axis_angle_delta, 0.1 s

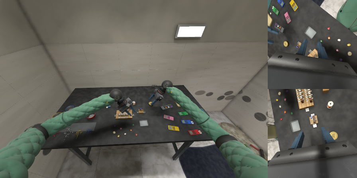R 743 -160 166, -3 52 -85, 100 5 0, 60. L 598 15 181, -6 -53 -84, -50 75 -44, 34. Camera 150 0 771, 79 0 -61, 1 -100 0

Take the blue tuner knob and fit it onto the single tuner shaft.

right position: 0.0 0.0 0.0; rotation: 0.30 0.33 0.89 0.1
left position: 0.0 0.0 0.0
